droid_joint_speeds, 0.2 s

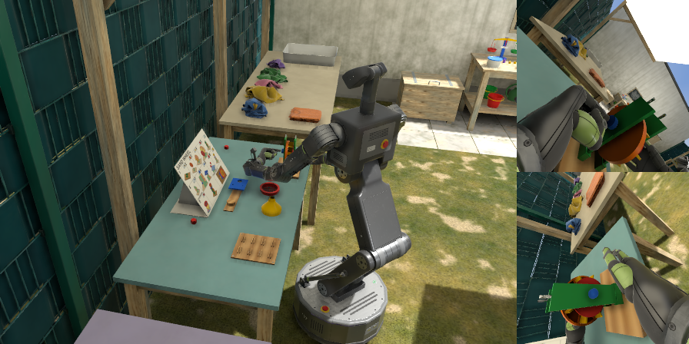R joints 28 30 -83 112 138 70 22, 442 -13 115, 72 69 -1, 60 -63 -48, 29, tips 55 104 74, 27 143 97, 4 153 102, -17 144 98, -40 123 85. L joints 34 15 -19 40 -56 74 158, 534 86 111, -32 -95 4, -95 32 -6, 0, tips 21 -44 80, 17 -48 125, 6 -44 75, -10 -40 67, -22 -38 60. Torso joints 464. Base. Camera -1195 1392 1282, 71 -48 -52, -55 -84 2

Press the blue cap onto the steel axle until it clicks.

[-0.02, -0.45, 0.01, -0.38, -0.31, 0.55, -0.30, 0.69, 0.000, 0.000, 0.000, 0.000, 0.000, 0.000, 0.000, 0.000, 0.000, 0.000, 0.000, 0.000, 0.000, 0.000, 0.000, -0.03, 0.01, -0.01, 0.09, -0.02, -0.05, 0.01, 1.00, 0.000, 0.000, 0.000, 0.000, 0.000, 0.000, 0.000, 0.000, 0.000, 0.000, 0.000, 0.000, 0.000, 0.000, 0.000, 0.000, 0.000, 0.000, 0.00]
